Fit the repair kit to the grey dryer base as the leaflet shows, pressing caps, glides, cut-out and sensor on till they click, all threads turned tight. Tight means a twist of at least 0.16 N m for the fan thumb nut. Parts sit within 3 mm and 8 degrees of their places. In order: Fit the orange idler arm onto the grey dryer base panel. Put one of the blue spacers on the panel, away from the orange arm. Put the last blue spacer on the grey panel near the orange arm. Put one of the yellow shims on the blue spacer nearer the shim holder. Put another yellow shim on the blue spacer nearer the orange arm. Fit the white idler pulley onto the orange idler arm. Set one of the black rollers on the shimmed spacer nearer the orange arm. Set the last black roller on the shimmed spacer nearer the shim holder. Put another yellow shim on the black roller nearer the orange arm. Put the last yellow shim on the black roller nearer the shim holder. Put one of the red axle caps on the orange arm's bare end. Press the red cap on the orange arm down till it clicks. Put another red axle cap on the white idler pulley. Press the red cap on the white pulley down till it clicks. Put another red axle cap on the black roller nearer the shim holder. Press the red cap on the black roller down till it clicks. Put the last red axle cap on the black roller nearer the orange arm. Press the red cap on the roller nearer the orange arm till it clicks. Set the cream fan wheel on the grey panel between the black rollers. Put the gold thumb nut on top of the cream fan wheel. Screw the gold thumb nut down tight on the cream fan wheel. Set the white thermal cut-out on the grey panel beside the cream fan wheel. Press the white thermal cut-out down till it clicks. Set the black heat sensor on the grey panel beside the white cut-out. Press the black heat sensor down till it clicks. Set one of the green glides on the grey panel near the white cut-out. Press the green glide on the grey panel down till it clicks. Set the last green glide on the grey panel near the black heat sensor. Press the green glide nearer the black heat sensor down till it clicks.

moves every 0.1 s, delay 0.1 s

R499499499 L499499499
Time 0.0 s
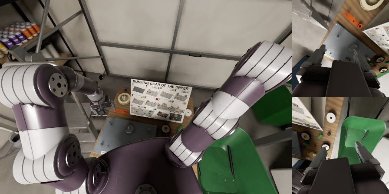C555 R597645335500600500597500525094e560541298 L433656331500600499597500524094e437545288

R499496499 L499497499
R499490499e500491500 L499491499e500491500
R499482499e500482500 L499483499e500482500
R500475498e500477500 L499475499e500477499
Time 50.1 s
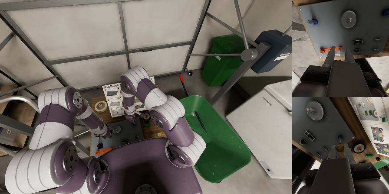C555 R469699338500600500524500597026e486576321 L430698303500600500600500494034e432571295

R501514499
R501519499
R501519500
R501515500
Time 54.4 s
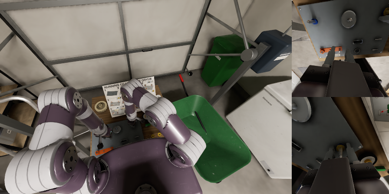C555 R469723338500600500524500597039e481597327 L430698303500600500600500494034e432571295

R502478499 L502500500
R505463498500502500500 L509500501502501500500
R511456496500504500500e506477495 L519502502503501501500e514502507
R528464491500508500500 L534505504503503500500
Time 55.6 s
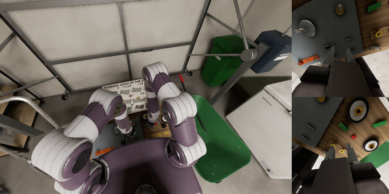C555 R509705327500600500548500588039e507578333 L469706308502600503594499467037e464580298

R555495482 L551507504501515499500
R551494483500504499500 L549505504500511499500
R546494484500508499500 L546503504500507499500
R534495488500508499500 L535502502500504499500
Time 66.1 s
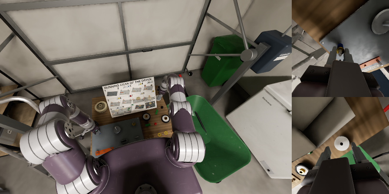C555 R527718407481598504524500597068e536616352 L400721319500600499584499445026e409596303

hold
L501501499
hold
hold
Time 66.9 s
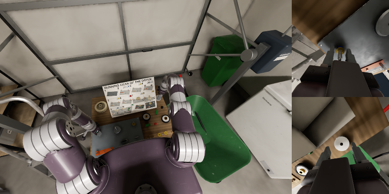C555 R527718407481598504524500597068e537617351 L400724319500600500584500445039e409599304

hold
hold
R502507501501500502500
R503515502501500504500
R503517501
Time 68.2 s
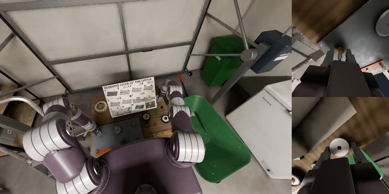C555 R528728408477597505524500597068e538631349 L400724319500600500584500445039e409599304

R500499498500500500460
R500498499500500500490
R500498499500500500490
R500499498500500500490
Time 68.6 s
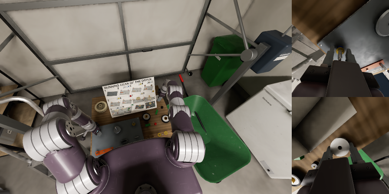C555 R528728408477597505524500597055e538631349 L400724319500600500584500445039e409599304

R500499498
hold
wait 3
R500490497501498500500 L500492499
R501481495501495500500 L500482499
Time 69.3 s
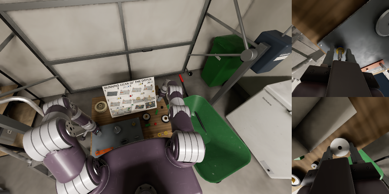C555 R528728408477597505524500597055e538632349 L400724319500600500584500445039e409599304

R505474486500489500500 L500467498
R509474475499484500500 L500458494500498500500
R512479467499481499500 L499461479500494500500
R513487462500480499500 L497471463500490500500
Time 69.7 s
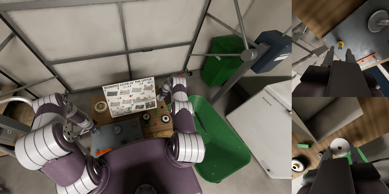C555 R530719402477597502507499600055e540616351 L400710318500600500585501447039e410588300

R509494460500481499500 L495483452500487499500
R504496460500481499500 L493489448500485499500e491486468
R496496461499480499500 L493493446499484500500e493491464
R489495462499480499500 L494494446499483500500e497493461
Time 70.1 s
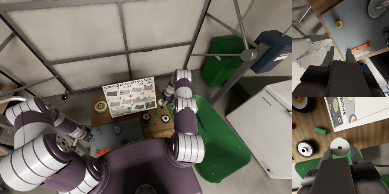C555 R533717386479598497479499598055e542603351 L398703299500600501593500464039e408578289

R482494463500481499500 L495494445499483500500e499493458
R477494462501481499500 L495493445499484500500e501494457
R472492461501481499500 L495493446499486500500e499494460
R466492458500482499500e484489497 L494494449500487500500e496494463
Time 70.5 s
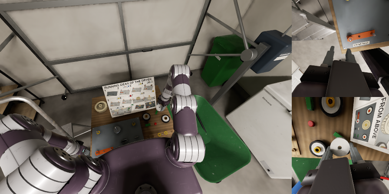C555 R525715371483598492453499588055e536594350 L395700278500600500599500486039e407575272

R462491459500487499500 L496496460500491499500e496496473
R459490459500491499500e477491495 L497497473499494500500e499498481
R458490461 L499498485499497500500
R457491461500500499500
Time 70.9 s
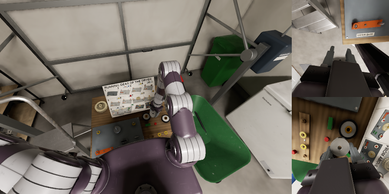C555 R510711355486598490438500579055e522587348 L394699265500600500600500498039e406573261

R457491462500504499500
R457492462500507501500
R457493461500508501500
R457493462500508502500
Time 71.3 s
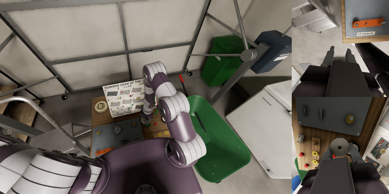C555 R491708339487599491443500582055e505583339 L394699264500600500600500498039e406573260

R456494462499507502500
R456496463499505502500
R455497463499503502500
R453497463499500503500
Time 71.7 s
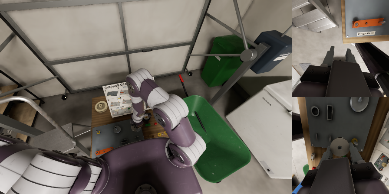C555 R473706324486599492450500587055e489581325 L394699264500600500600500498039e406573260

R454498463498497503500e471501465
R454499463498494503500e472503466
R455500463498492503500
R454500464498490502500
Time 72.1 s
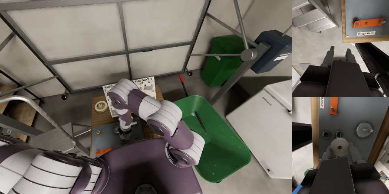C555 R454705308484598489445500583055e476580310 L394698264500600500600500498039e406573260

R454503463498490502500
R456506465498490502500
R466511473499492502500
R478515483499494502500
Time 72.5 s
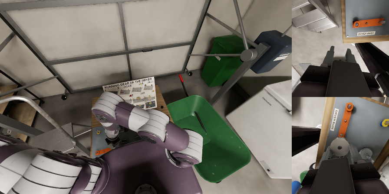C555 R436708294484598485433500574055e464583298 L394699264500600500600500498039e406573260

R488514492
R495510498
R499505501
R500503501
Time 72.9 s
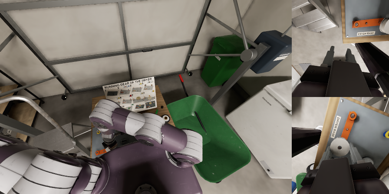C555 R432713291484597484430500572055e460590295 L394698264500600500600500498039e406572260

hold
hold
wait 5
R502500500 L502499501
hold
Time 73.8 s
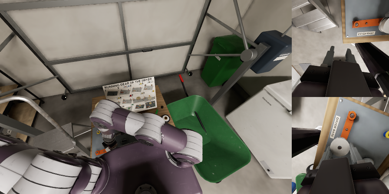C555 R432714291483597484431500572055e460591295 L394699264500600500600500498039e406573260

hold
R502499500
hold
hold
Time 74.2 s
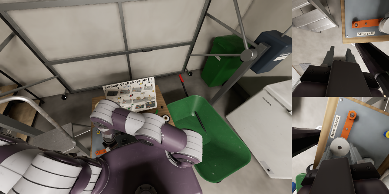C555 R432714291483597484431500572055e460591295 L394698264500600500600500498039e406572260

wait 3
R500501501
R498503502
R497504502
R498505502
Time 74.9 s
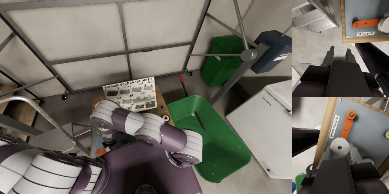C555 R431715292483597484430500572055e460592296 L394698264500600500600500498039e406572260

R499509502
R500513501
R501510500
hold
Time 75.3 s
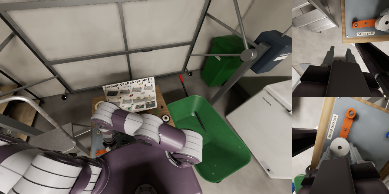C555 R431719292484597484430500572055e459596296 L394698264500600500600500498039e406572260

hold
hold
R501504500
R501509500
R501511500
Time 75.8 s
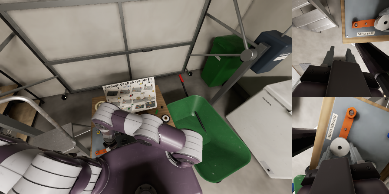C555 R431721292483597484431500572055e459597296 L394698264500600500600500498039e406573261

R500508500
R500504500
hold
hold
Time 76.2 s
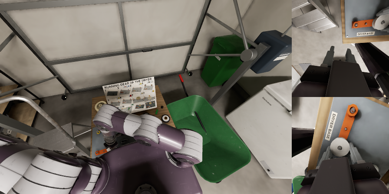C555 R431724292483597484430500572055e458601296 L394698264500600500600500498039e406573260

R500500499500500500513
hold
hold
R502499500
hold
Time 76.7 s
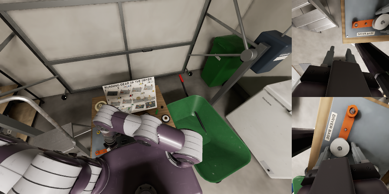C555 R430724292484597484430500572068e458601296 L394699264500600500600500498039e406573260

hold
hold
hold
R501490500 L505499505500503499500
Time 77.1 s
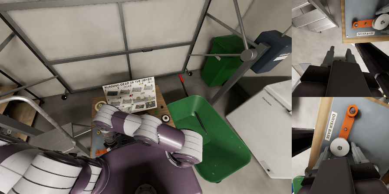C555 R431724292484597484430500572068e458601296 L394698264500600500600500498039e406572260

R503479500 L510499511499507498500
R511468504500503501500 L517499519498512498500
R522464509500507500500 L521499526498516498500
R536471515500513500500 L523498529498518498500
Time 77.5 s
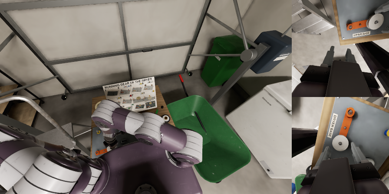C555 R433715294482597484433500574068e461593297 L399699270503600498599497486039e409572265

R548483519501518499500 L524498529498518497500
R555491522501521499500 L524499529499519498500
R555494523501522499500 L523499529499519498500
R555495523501523498500 L525499531498519499500
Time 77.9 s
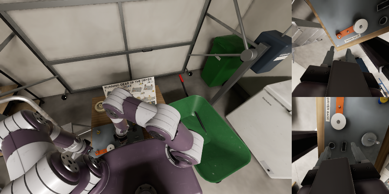C555 R452708302480597490454500589068e472583302 L408698281504600493592494461039e414572274

R555495523500525498500 L528499534498518499500
R555494523500527498500 L531499539498515500500
R555494523501528498500 L533499543498511500500
R556494523501530497500 L535499545498504501500
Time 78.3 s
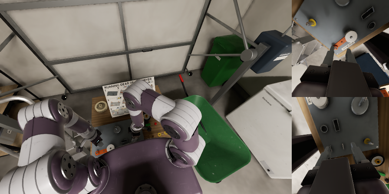C555 R474705311479598497488500599068e489580308 L419698296502599488580492441039e423573285

R556495523500532496500 L535499545499496501500
R555495523499533494500 L533499542499489502500
R556494523498535493500 L531499540500484503500
R557494522497536493500 L529499537501482503500
